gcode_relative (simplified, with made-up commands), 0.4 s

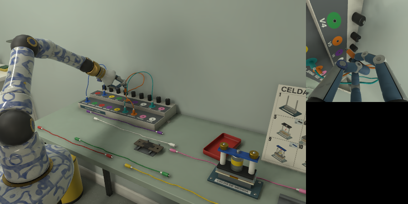R 724 109 141, 68 -38 -62, 54 -32 78, 9, tips 0 22 117, 7 -2 141, -8 -2 141. Base. Camera -262 -752 626, 75 52 -41, 55 -83 -5

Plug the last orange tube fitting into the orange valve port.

G91 G1 X-0.8 Y0.5 Z-5.2 A0.0 B0.0 C0.0 S11.2
